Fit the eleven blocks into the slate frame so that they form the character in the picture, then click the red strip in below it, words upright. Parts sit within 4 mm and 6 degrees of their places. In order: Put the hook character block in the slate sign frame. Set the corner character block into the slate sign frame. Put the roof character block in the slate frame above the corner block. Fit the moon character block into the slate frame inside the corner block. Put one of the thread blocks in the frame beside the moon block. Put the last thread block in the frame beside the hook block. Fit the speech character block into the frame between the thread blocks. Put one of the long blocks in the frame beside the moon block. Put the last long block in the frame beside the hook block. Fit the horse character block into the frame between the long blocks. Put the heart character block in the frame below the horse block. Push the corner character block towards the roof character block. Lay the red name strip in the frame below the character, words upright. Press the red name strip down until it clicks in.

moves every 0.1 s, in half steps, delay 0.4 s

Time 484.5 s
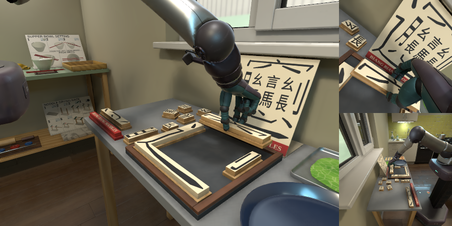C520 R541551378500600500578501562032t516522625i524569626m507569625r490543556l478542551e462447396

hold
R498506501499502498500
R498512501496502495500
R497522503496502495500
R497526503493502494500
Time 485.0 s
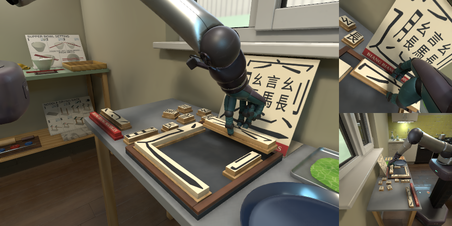C520 R542553377500600500578500562032t516522625i524569626m507569625r490543556l478542551e464449396

R497524503
R495518504
R494510507
R493506508503500501500
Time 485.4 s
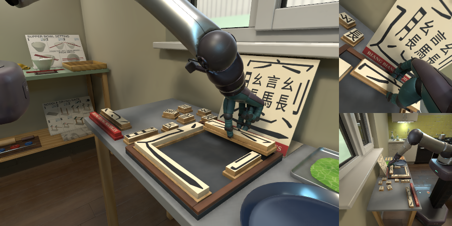C520 R542556378502600497579500561032t516522625i524569626m507569625r490543556l478542551e463451397

R494504507503500503500
R498504501506500504500
R503504501506500504500
R506504499506500504500
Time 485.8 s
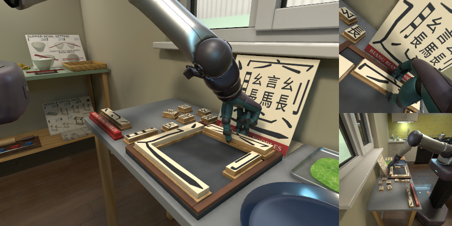C520 R542558379503600496579500561032t516522625i524569626m507569625r490543556l478542551e463452398

R507502501
R507500501
hold
R504500498
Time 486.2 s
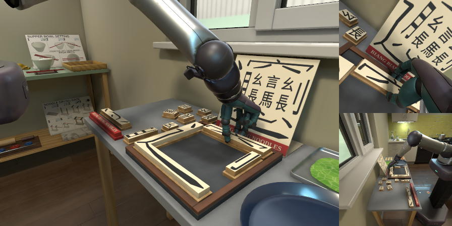C520 R542559379501600499579500561032t515522625i524568625m507569625r490543556l478542551e464452397

hold
hold
R499498498
hold
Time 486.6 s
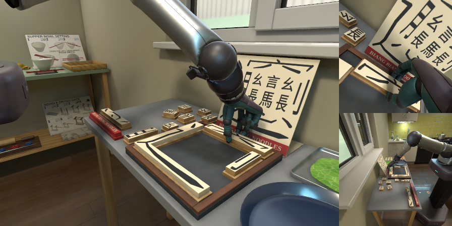C520 R543559380500600500579500561032t516521625i524568625m507569625r490543556l478542551e465453397

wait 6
Rt501518495m499494498
Rt500509498i499496499m500497499
Rt500499500i500501500m500501500
Rt500498500i500502500m500502500
Rt500496500i500504500m500504500
Rt500496500i500504500m500504500
hold
Rt501500500i500503500m500502500r500499502l500499501
Rt500502500r500498506l501498505
R499494498r500498505l500498504
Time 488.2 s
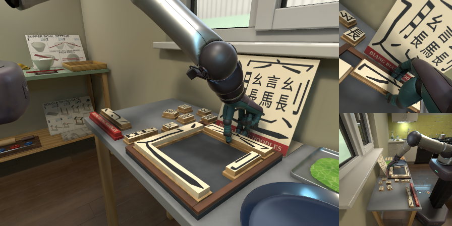C520 R543559379500600500579500561039t515518624i524572625m507572625r490543556l478542551e465453397

R499484498t499502500i500499500r500498504l501498504
R491468500500494500500i500499500r500499505l501499504
R479450503500484500500l501500504
R452446506500466500500r500501503
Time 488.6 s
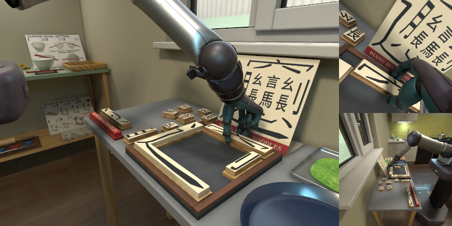C520 R543559380500600500579500561042t516517625i524575626m507575625r490541559l478540554e465453397

R422452511500448500500r500500502
R393466516500430500500l500500501
R375480520500416500500e475472503
R365490522501410502500e477482508
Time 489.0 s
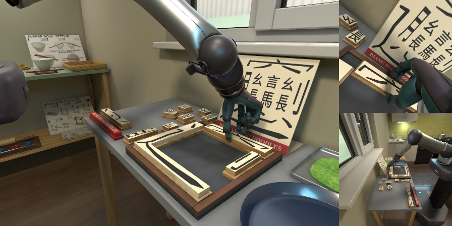C520 R541554380500600500576500565041t515519625i524574626m507575625r490540565l479539559e463448396

R362496521501406502500
R360498522501406502500
R360500522501404502500
R359502523501404502500
